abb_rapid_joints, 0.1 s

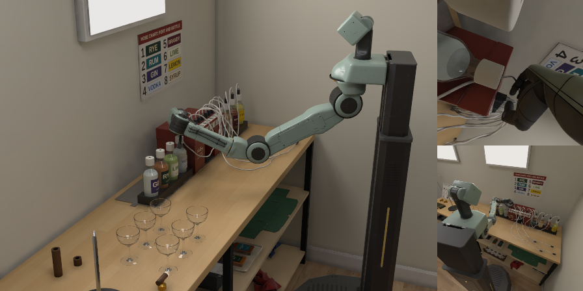R joints -11 54 61 -81 -94 -9, 760 -121 238, -42 -86 -29, 88 -46 10, 7, tips 22 37 129, 24 75 130, 8 52 89, -13 48 80. Torso joints 516. Base. Camera 155 2368 1125, 17 -91 -37, -98 -19 0
MoveAbsJ [-11.0,53.7,61.3,-80.8,-93.7,-9.5], vmax, fine, tool0;
g_MoveTo 7.4;
Set_thumb [22.3,37.2,128.8];
Set_index [23.8,75.4,130.5];
Set_middle [7.9,52.2,89.2];
Set_ring [-13.3,48.2,79.6];
Set_torso [516.2];
Set_base [0.0,0.0,0.0];

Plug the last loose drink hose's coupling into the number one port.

MoveAbsJ [-11.9,55.3,61.4,-80.1,-94.4,-10.3], vmax, fine, tool0;
g_MoveTo 10.9;
Set_thumb [22.3,34.7,128.8];
Set_index [22.8,79.4,130.5];
Set_middle [8.1,52.5,89.9];
Set_ring [-13.3,48.5,79.1];
Set_base [0.1,0.0,0.0];
